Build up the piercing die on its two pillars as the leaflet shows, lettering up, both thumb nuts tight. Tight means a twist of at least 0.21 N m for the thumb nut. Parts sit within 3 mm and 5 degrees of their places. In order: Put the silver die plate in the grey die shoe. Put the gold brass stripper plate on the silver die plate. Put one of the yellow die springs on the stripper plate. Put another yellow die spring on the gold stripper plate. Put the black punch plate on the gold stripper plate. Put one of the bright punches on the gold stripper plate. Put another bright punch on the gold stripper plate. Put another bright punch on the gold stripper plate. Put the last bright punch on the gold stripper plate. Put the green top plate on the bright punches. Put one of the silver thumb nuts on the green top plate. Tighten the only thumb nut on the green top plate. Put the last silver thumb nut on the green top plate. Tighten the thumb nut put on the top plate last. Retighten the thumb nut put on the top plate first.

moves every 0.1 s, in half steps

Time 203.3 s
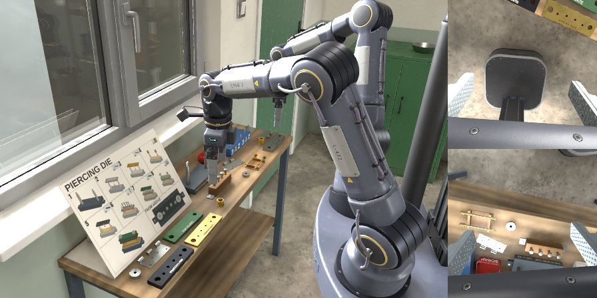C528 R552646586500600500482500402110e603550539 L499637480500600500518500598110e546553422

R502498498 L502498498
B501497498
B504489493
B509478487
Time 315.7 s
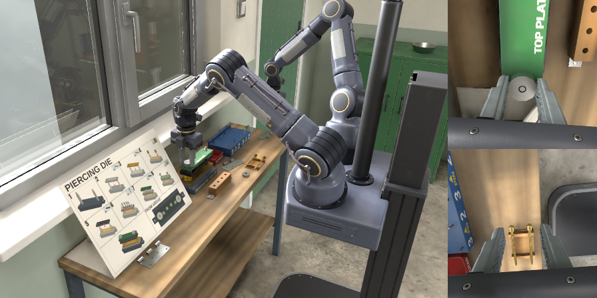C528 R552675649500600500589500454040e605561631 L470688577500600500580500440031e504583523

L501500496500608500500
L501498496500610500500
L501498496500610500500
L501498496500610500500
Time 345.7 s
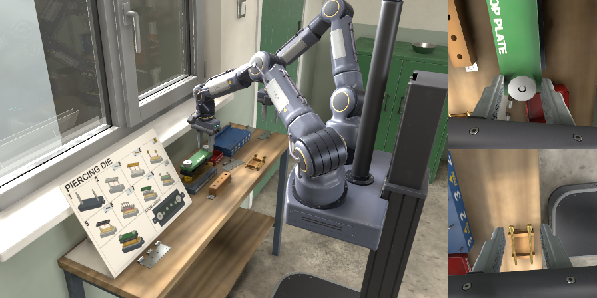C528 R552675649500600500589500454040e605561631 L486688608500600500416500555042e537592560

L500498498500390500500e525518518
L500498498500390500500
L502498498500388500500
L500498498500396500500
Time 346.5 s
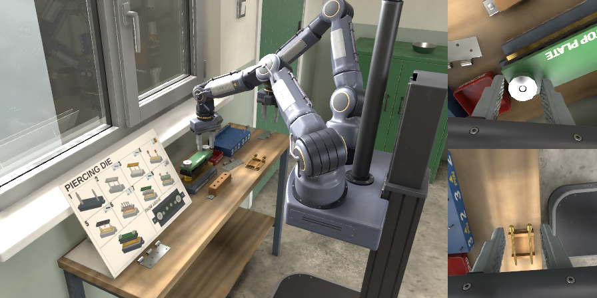C528 R552675649500600500589500454040e605561631 L486687608500600500414500449042e543596565

L500498498500506500460
L500498498500520500460
L500500498502556500460
L500500498502590500500
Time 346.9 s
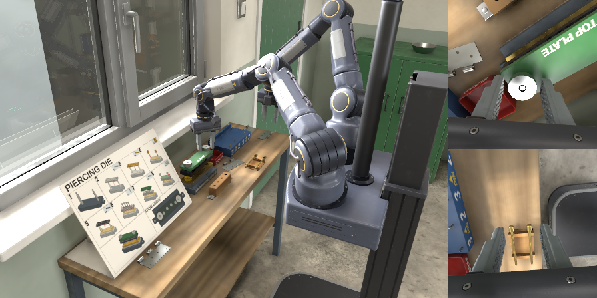C528 R552675649500600500589500454040e605561631 L486688608500600500406500467042e542595564

L501498496500606500500
L501498496500612500469e484492490
L501498496500612500500
L500498498500610500500
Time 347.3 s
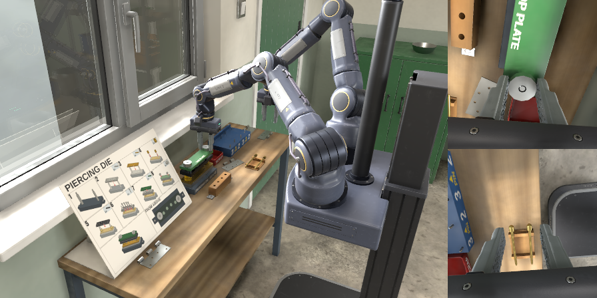C528 R552675649500600500589500454040e605561631 L486688608500600500411500545031e538593561

L500498498500612500500
L500498498500612500500
L500498498500610500500
L500498498500612500500
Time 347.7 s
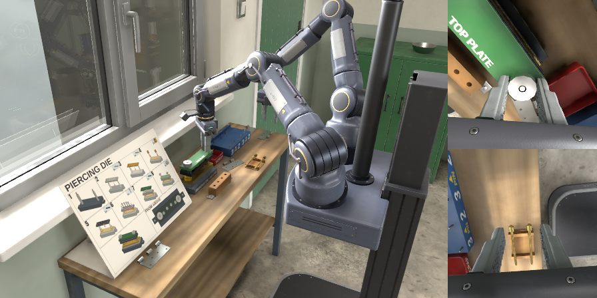C528 R552675649500600500589500454040e604561631 L486688608500600500473500596031e533590558

L500498498500612500500
L500498498500612500500
L500498498500608500500
L500498498500610500500
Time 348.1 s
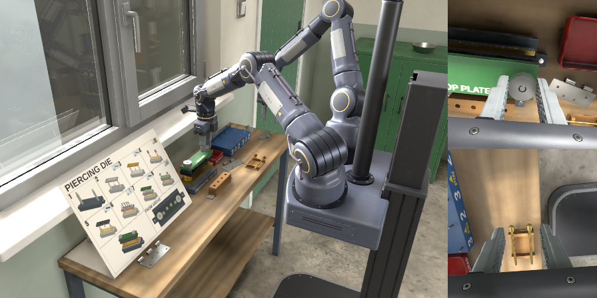C528 R552675649500600500589500454040e604561631 L486688608500600500552500585031e528589554

L500498498500612500500
L500498498500612500500e478504487
L500498498500610500500
L500498498500608500500
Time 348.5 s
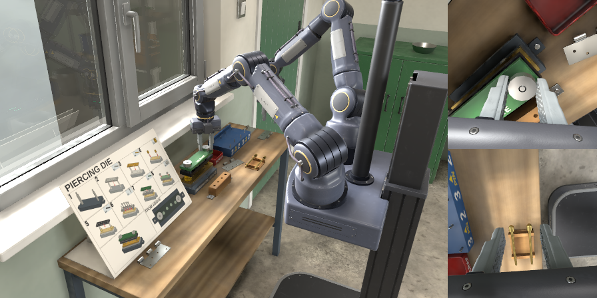C528 R552675649500600500589500454040e605561631 L486688607500600500598500519031e523589551

L500498498500610500500
L500498498500612500500
L502498498500612500500
L502498498500610500500
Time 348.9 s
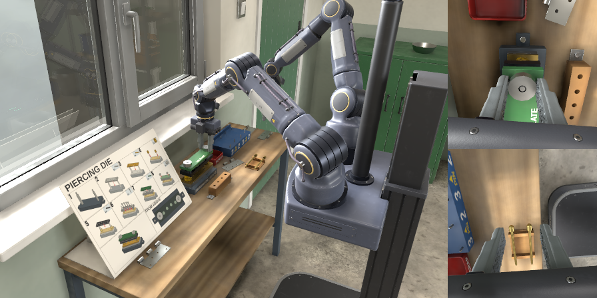C528 R552675649500600500589500454040e605561631 L486688608500600500580500440031e518590547

L502498498500610500500
L502498498500608500500
L502498498500612500500
L502498498500612500500
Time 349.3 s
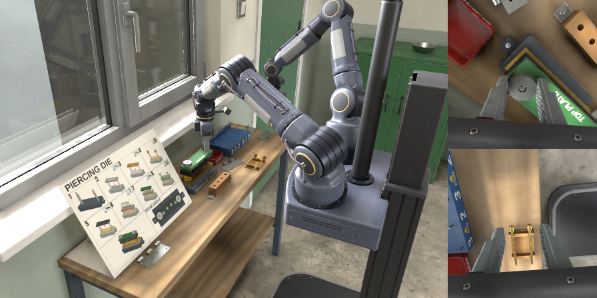C528 R552675649500600500589500454040e605561631 L486688608499600500510500401031e513592543

L502498498500612500500
L502498498500612500500e484512490
L502498498500608500500
L502498498498602500500
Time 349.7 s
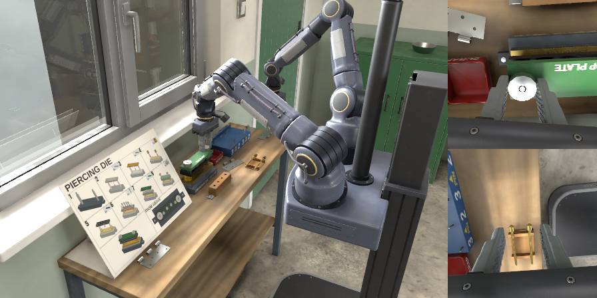C528 R552675649500600500589500454040e605561631 L486688608499600500434500425031e509594541

L503498497498566500500
L501498496500522500500
hold
hold
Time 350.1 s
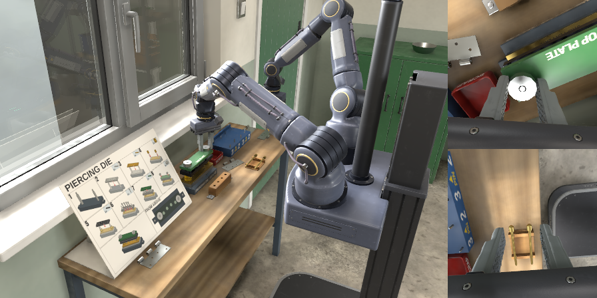C528 R552675649500600500589500454040e605561631 L486688608500600500415500448031e507595540

L502498498500494500511
L502498498500480500500
L502498498500444500500
L501498496500408500500
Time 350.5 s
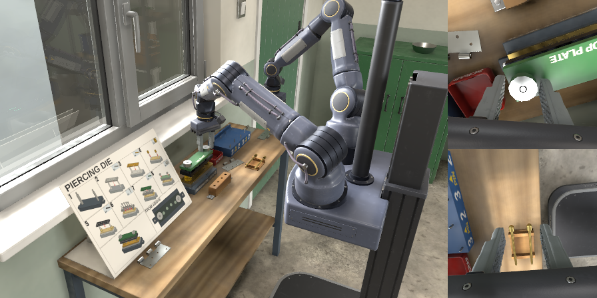C528 R552675649500600500589500454040e605561631 L486688608500600500427500432042e509595541

L499498496502392500500
L500498498502390500500
L500498498500388500500
L500498498500388500500
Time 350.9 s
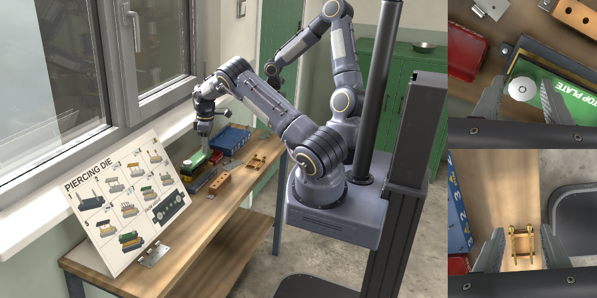C528 R552675649500600500589500454040e605561631 L486688608500600500500500400042e512592543

L501498496500390500500
L501496496500392500500
L500498498500392500500
L502498498500392500500e526496520
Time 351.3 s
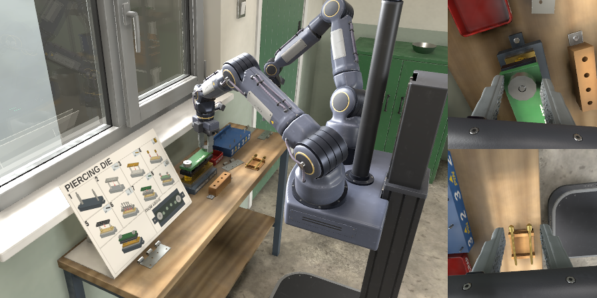C528 R552675649500600500589500454040e605561631 L486688608500600500573500432042e517590546

L502498498500388500500
L500498498500390500500
L500500498500390500500
L501500496500388500500
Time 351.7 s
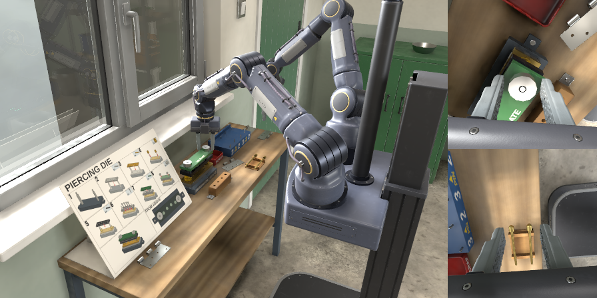C528 R552675649500600500589500454040e605561631 L486688608500600500600500498042e522589550

L501498496500388500500
L502498498502390500500
L500498498502392500500
L501498496500388500500
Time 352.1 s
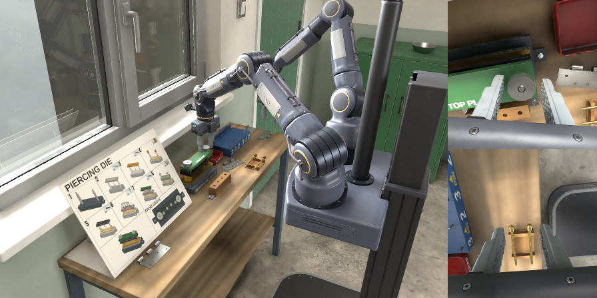C528 R552675649500600500589500454040e605561631 L486688608500600500561500579042e527589553

L501498496500390500500e526508522
L500498498500390500500
L502500498500390500500
L500498498500388500500
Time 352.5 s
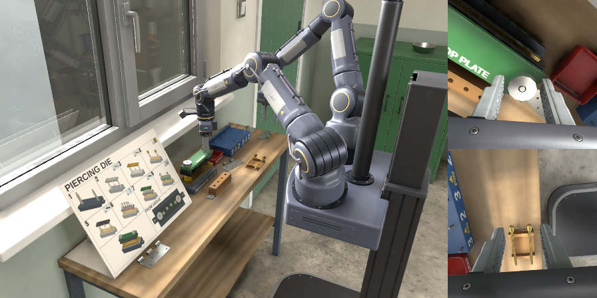C528 R552675649500600500589500454040e605561631 L486688608500600500483500599042e533590557

L500498498502388500500
L501498496502390500500
L501498496500390500500
L500498498500390500500
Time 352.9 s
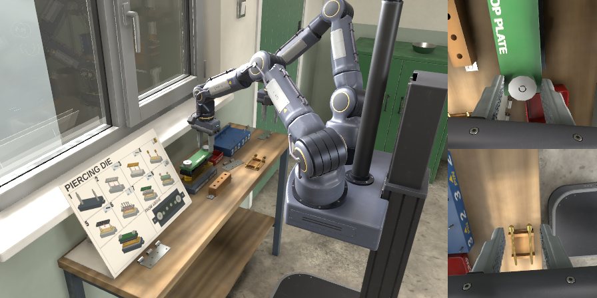C528 R552675649500600500589500454040e605561631 L486688607500600500416500554042e537592560

L502500498500388500500e524518520
L500498498500388500500
L500498498500390500500
L500498498502398500500
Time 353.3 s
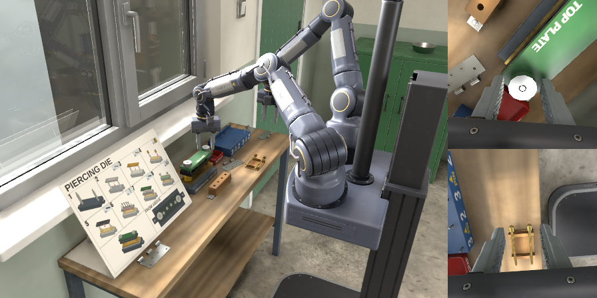C528 R552675649500600500589500454040e604561631 L486688608500600500403500474042e542595564

L501500496502436500500
L501500496500478500500
hold
L500498498
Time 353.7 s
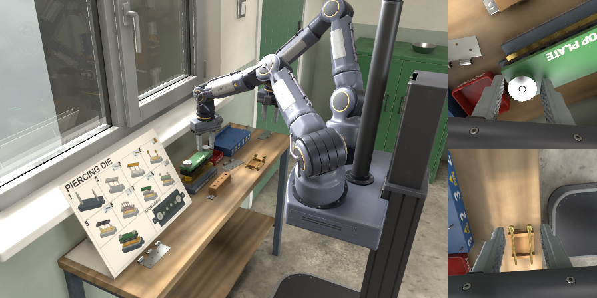C528 R552675649500600500589500454040e604561631 L486688608500600500415500447042e543596565

L500498498500502500460
L500498498500508500460
L500498498500520500460
L500498498500554500500
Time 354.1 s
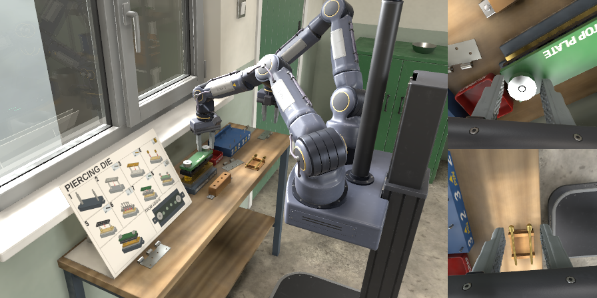C528 R552675649500600500589500454040e604561631 L486688608500600500409500458035e543596564

L502498498500590500500
L501498496502608500469
L501498496502610500500e484490488
L501498496500610500500
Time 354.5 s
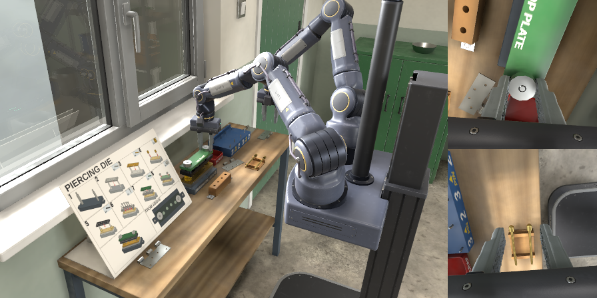C528 R552676649500600500589500454040e605561631 L486688608500600500407500536029e539593562

L501498496500608500500
L501498496500610500500
L501498496500612500500
L500498498500612500500
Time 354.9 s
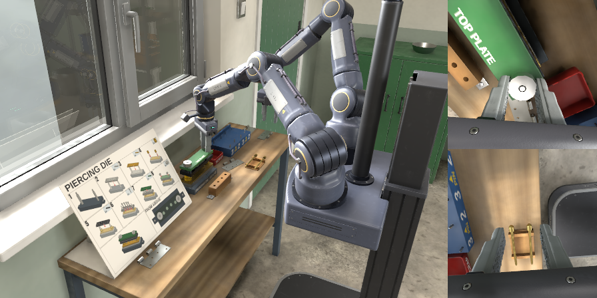C528 R552675649500600500589500454040e605561631 L486688608500600500463500593029e534591559

L500498498500610500500
L500498498500610500500
L500498498500612500500
L500498498500610500500
